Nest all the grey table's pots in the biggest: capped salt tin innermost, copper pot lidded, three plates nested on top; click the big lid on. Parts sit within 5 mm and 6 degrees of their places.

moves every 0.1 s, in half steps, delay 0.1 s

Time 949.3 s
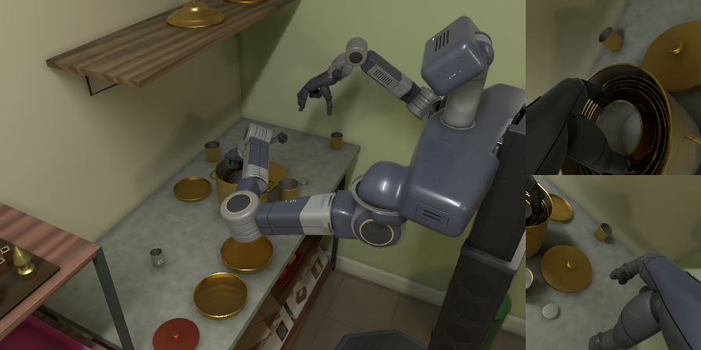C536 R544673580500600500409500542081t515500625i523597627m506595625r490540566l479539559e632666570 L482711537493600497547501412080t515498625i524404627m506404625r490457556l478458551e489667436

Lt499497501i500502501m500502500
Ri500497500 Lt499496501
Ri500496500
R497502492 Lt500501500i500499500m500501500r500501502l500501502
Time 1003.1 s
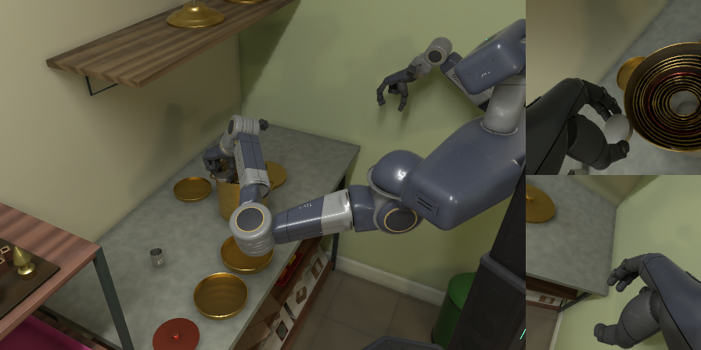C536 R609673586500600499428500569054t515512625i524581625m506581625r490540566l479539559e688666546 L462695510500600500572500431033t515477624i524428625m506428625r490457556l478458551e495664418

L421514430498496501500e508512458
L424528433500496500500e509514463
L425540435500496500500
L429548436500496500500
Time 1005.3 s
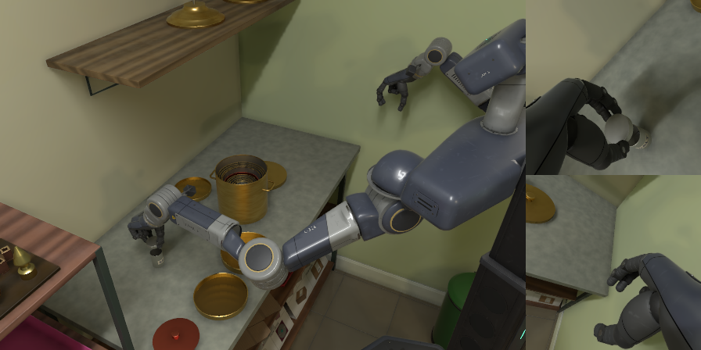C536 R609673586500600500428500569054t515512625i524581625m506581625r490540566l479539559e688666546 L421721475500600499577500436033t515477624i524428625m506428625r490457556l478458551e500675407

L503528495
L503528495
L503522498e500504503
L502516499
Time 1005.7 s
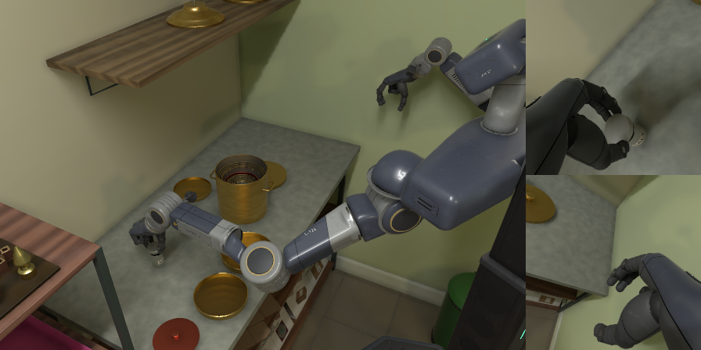C536 R609673586500600500428500569054t515512625i524581625m506581625r490540566l479539559e688666546 L421727474500600500577500436033t515477624i524428625m506428625r490457556l478458551e501677407

L502512499
L503512500
L503512500
L502508499
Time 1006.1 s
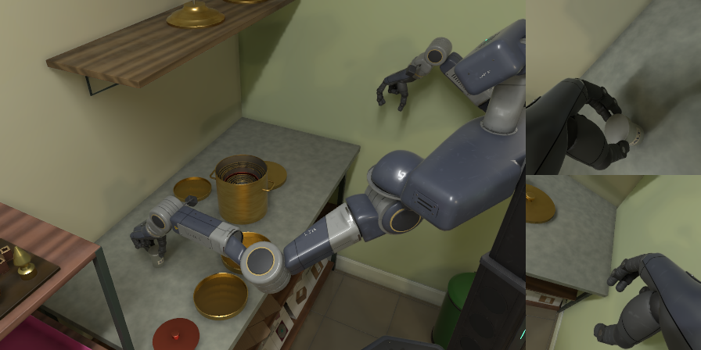C536 R609673586500600500428500569054t515512625i524581625m506581625r490540566l479539559e688666546 L421730474500600500577500436033t515477624i524428625m506428625r490457556l478458551e501678408

hold
hold
hold
Lt501485497i499508499m500507498
Lt500501500i500501500m500501500
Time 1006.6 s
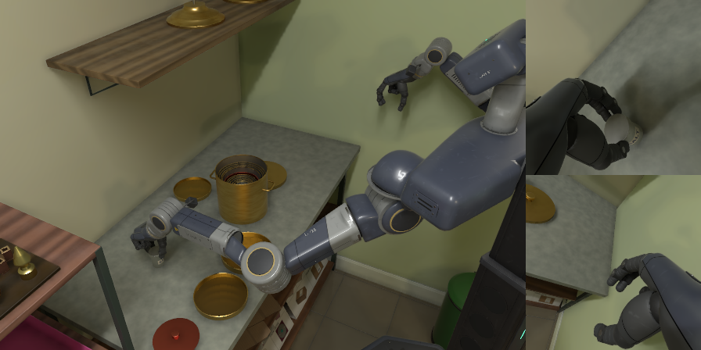C536 R609673586500600500428500569054t515512625i524581625m506581625r490540566l479539559e688666546 L421731474500600500577500436034t515477624i524428625m506428625r490457556l478458551e501679408

Lt500501500i500498500m500499500
Lt500502500i500497500m500497500
Lt500502500i500496500m500496500
Lt500503500i500496500m500496500
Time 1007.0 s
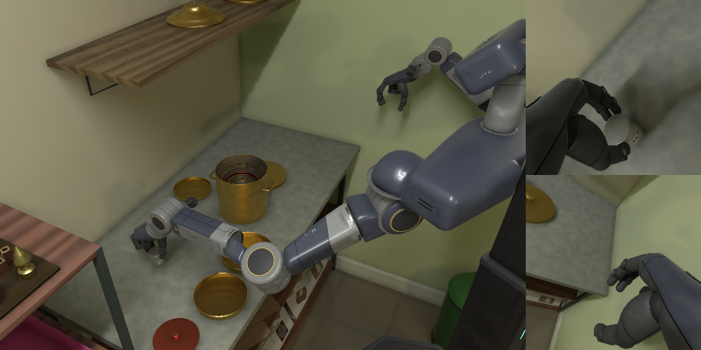C536 R609673586500600500428500569054t515512625i524581625m506581625r490540566l479539559e688666546 L421731474500600500577500436040t515480624i524425625m506425625r490457556l478458551e501678408

Lt500504500i500498500m500498500r500501501l500501501
Lr500501502
L503492498t500501500r500502506l501502505
L502484499r500501504l501501503
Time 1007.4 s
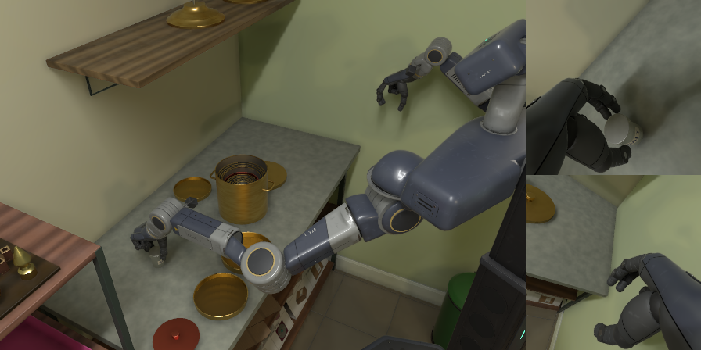C536 R609673586500600500428500569054t515512625i524581625m506581625r490540566l479539559e688666546 L421731474500600500577500436045t515484624i524423625m506423625r490458558l478460553e501678408

L502478499r500501507l501501506
L503478500502500499500r500501505
L503482500r500501503l500501504
Lr500500502
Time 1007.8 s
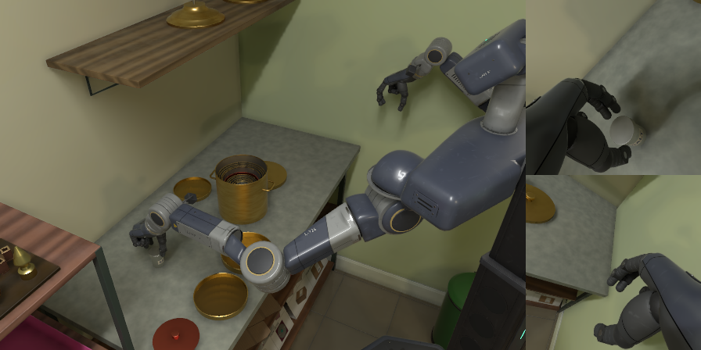C536 R609673586500600500428500569054t515512625i524581625m506581625r490540566l479539559e688666546 L421727474500600500577500436045t515483624i524423625m506423625r490460565l479461559e501677407

Lr500500501
hold
L502498499
Lt500495500i500505500m500505500
hold
Lt500495500i500505500m500505500
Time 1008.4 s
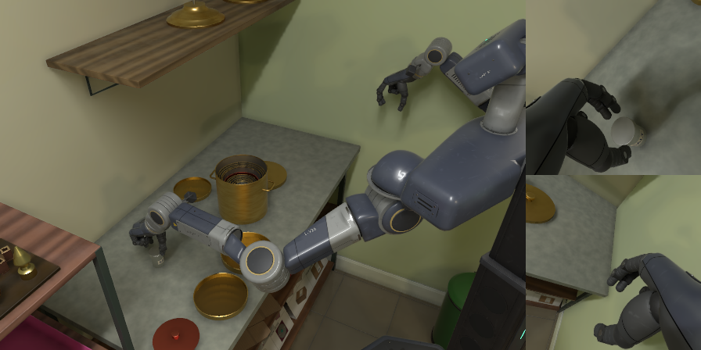C536 R609673586500600500428500569054t515512625i524581625m506581625r490540566l479539559e688666546 L421726474500600500577500436040t515481624i524426625m506426625r490460566l478461560e500677407

Lt500496500i500505500m500505500
Lt500496500i500505500m500504500
Lt500496500i500505500m500505500
Lt500495500i500505500m500504500
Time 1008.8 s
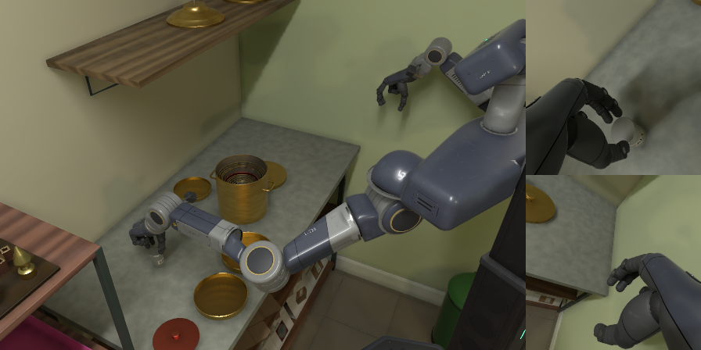C536 R609673586500600500428500569054t515512625i524581625m506581625r490540566l479539559e688666546 L421726474500600500577500436029t515476625i524432625m506432625r490460566l478461560e500677407

Lt500495500i500505500m500504500
Lt500495500i499505500m500505500
Lt500495500i499505500
Lt500495500i500505500m500505500
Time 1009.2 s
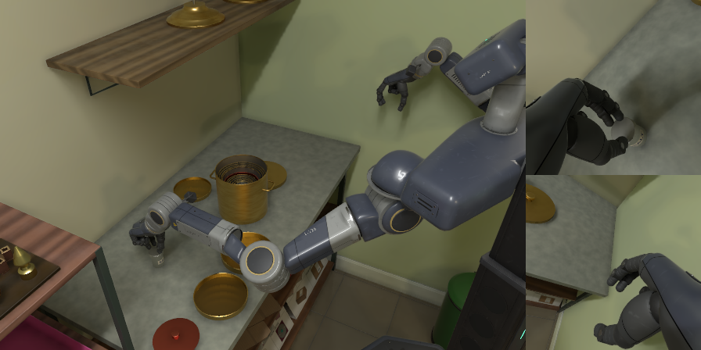C536 R609673586500600500428500569054t515512625i524581625m506581625r490540566l479539559e688666546 L421726474500600500577500436017t515470625i524438625m506437625r490460566l478461560e500677407

Lt500495500i500505500m500505500
Lt500495500i500505500m500505500
Lt500495500i500506500m500505500
Lt500495500i500506500m501505500
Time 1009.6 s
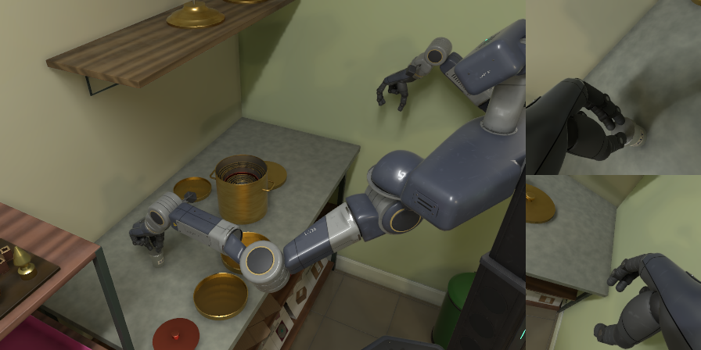C536 R609673586500600500428500569054t515512625i524581625m506581625r490540566l479539559e688666546 L421726474500600500577500436005t515464625i524444626m506443625r490460566l478461560e500677407

Lt500495500m501505500
L502502499m500502500
L502508499t501489496i499506497m499505497r500500499l501500499
L502514499t503475489i497513495m499511494r500500497l501500498
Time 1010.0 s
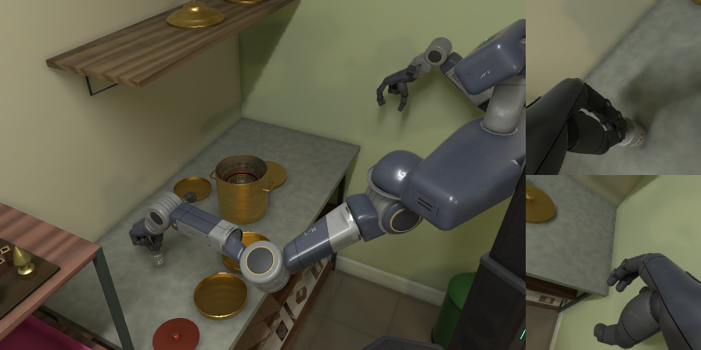C536 R609673586500600500428500569054t515512625i524581625m506581625r490540566l479539559e688666546 L421727474500600500577500436000t515458624i524450625m506448625r490460566l479461560e501677408

L502518499t503472486i496514494m499513493l501500497
L502524499i495513494r500500497
L504534499t505464478i493517491m498516490r500500497l501500497
L502536496497500500500i495517490r500500497
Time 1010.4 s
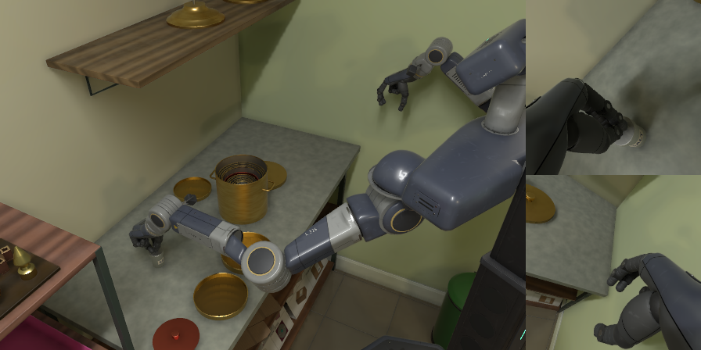C536 R610673586499600500428500569054t515512625i524581625m506581625r490540566l479539559e688666546 L421728475499600501577501436000t513454623i521452625m503452623r490460563l479461557e501678409

Li497518490r500500497l500500498
L503528495i495516491r500500497l500500498
L505518493l500499498
L505506493r500499498l500499498
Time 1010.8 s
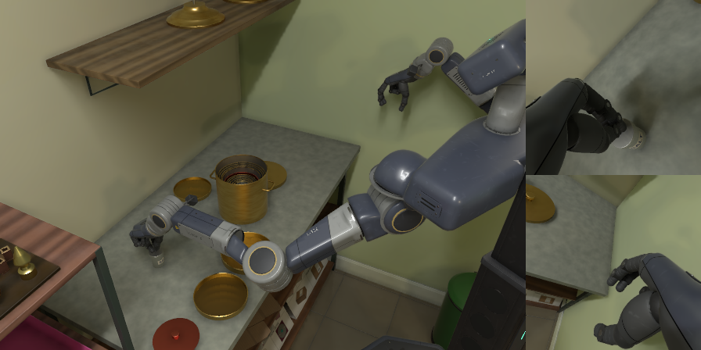C536 R610673586499600499428500569054t515512625i524581625m506581625r490540566l479539559e688666546 L420728475498600501577502436000t514452622i523454624m506451624r491460559l479461554e501678409

L506496495t506469481i495515492
L505492496t505470482i495514493m499515491r499499499l500499499e496488495
L503490498t505471482m499514491r499499499e496490498
Lt505471483i495516492l500499499
